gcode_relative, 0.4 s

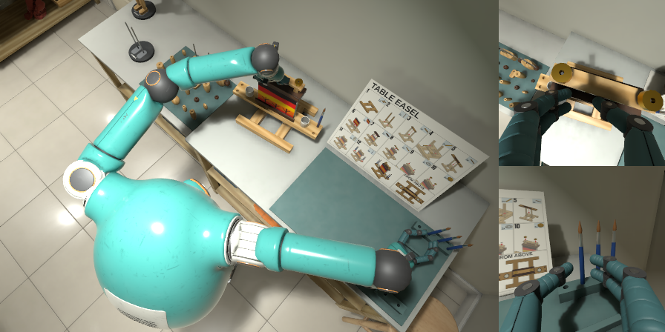R 276 -769 90, 74 -67 0, -67 -74 1, 24, tips 0 -21 146, 12 20 147, -12 20 147. L 590 -132 267, 43 1 -90, -1 -100 -1, 30, tips 0 24 145, 12 -23 147, -12 -23 147. Base. Camera -25 -278 1102, 33 13 -93, 32 -95 -2

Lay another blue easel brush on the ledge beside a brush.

T1 G91 G1 X5.1 Y-4.7 Z-0.2 A0.0 B0.3 C-0.3 S24.2
T2 G91 G1 X0.0 Y0.0 Z0.0 A0.0 B0.0 C0.0 S32.1
